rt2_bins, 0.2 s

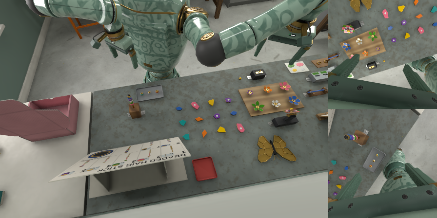R 351 25 255, 0 0 -100, -20 -98 0, 110. L 174 580 309, 0 0 -100, 0 -100 0, 110. Base. Camera 749 422 756, -42 -24 -87, -42 91 -5

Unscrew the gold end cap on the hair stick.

0 136 132 128 127 127 45 0 128 128 128 128 128 128 0 128 128 128
